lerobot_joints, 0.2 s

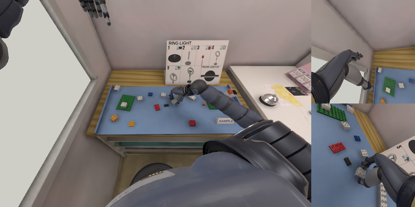R joints -1 55 -7 119 47 -65 14, 463 -321 884, 0 0 -100, 96 27 0, 29, tips 15 24 125, 24 68 126, 7 68 125, -10 40 66, -21 39 60. L joints 115 -7 -76 41 67 -96 54, 649 -45 1311, 0 0 -100, -98 -18 0, 96, tips 15 12 123, 21 -106 124, 4 -106 125, -13 -107 122, -28 -104 102. Torso joints 726. Head -24 53. Camera 118 -30 1429, 55 -24 -80, -40 -92 0
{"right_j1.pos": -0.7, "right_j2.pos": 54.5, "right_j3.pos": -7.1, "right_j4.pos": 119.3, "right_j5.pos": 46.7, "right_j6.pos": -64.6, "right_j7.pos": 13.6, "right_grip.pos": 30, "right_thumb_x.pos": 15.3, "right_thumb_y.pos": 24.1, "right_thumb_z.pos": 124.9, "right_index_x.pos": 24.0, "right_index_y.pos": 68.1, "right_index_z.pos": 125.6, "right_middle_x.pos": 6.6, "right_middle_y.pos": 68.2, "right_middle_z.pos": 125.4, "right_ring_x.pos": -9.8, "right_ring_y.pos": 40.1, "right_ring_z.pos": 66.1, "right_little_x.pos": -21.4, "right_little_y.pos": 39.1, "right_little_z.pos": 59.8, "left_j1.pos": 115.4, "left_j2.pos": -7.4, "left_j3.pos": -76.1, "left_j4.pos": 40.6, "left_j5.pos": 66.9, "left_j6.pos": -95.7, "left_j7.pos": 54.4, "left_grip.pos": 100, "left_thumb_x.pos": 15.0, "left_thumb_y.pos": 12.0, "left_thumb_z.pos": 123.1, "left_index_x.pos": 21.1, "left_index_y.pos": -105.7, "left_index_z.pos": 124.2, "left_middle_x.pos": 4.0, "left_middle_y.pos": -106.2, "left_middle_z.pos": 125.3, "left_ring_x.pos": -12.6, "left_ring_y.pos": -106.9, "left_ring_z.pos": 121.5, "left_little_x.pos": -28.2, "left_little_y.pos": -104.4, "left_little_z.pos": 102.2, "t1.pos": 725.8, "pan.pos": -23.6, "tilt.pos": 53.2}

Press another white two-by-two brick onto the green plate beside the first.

{"right_j1.pos": -0.3, "right_j2.pos": 54.5, "right_j3.pos": -7.3, "right_j4.pos": 119.4, "right_j5.pos": 46.8, "right_j6.pos": -65.0, "right_j7.pos": 13.7, "right_grip.pos": 15, "right_thumb_x.pos": 15.3, "right_thumb_y.pos": 34.1, "right_thumb_z.pos": 122.9, "right_index_x.pos": 23.0, "right_index_y.pos": 65.1, "right_index_z.pos": 124.6, "right_middle_x.pos": 5.6, "right_middle_y.pos": 65.2, "right_middle_z.pos": 124.4, "right_ring_x.pos": -9.8, "right_ring_y.pos": 40.0, "right_ring_z.pos": 64.1, "right_little_x.pos": -21.4, "right_little_y.pos": 39.1, "right_little_z.pos": 57.8, "left_j1.pos": 115.4, "left_j2.pos": -7.5, "left_j3.pos": -76.1, "left_j4.pos": 40.6, "left_j5.pos": 66.9, "left_j6.pos": -95.7, "left_j7.pos": 54.4, "left_grip.pos": 100, "left_thumb_x.pos": 15.0, "left_thumb_y.pos": 12.0, "left_thumb_z.pos": 123.1, "left_index_x.pos": 21.1, "left_index_y.pos": -105.6, "left_index_z.pos": 124.2, "left_middle_x.pos": 4.0, "left_middle_y.pos": -106.2, "left_middle_z.pos": 125.3, "left_ring_x.pos": -12.6, "left_ring_y.pos": -106.9, "left_ring_z.pos": 121.5, "left_little_x.pos": -28.2, "left_little_y.pos": -104.4, "left_little_z.pos": 102.2, "t1.pos": 725.8, "pan.pos": -23.5, "tilt.pos": 53.2}
